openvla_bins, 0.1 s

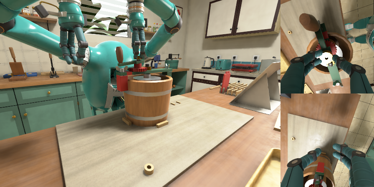R -201 -107 409, -2 96 28, -78 -19 60, 29, tips 0 -24 145, 12 22 146, -12 22 146. L -12 -158 535, 2 96 29, -27 -28 92, 24, tips 0 21 145, 12 -20 146, -12 -21 146. Base. Camera 296, 0 -96 -28

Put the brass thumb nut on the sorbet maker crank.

128 128 128 128 128 128 60 128 128 128 128 128 128 128 128 128 128 128 128 128 166 139 18 128 128 128 128 128 128 128 128 128 128 128 128
